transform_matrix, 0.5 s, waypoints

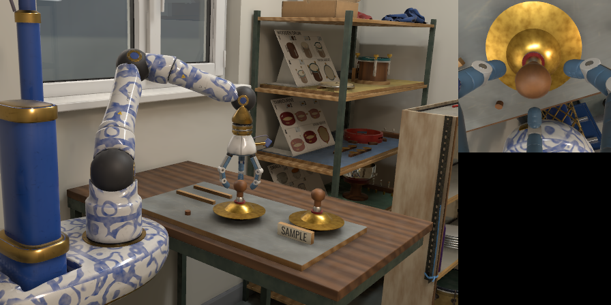R 459 -86 991, 0 0 -100, -80 -60 0, 69, tips 0 -42 145, 37 21 145, -37 21 145. Base. Camera -712 -1019 1433, 75 62 -23, 65 -76 3
matrix: 0.604 -0.797 0.001 0.459 -0.797 -0.604 0.004 -0.086 -0.003 -0.003 -1.000 0.991; gripper: 0.069; thumb: 0.000 -0.042 0.145; index: 0.037 0.021 0.145; middle: -0.037 0.021 0.145
base: 0.000 0.000 0.000

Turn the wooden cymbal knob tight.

matrix: 0.605 -0.796 -0.002 0.459 -0.796 -0.605 0.005 -0.086 -0.005 -0.002 -1.000 1.081; thumb: 0.000 -0.043 0.145
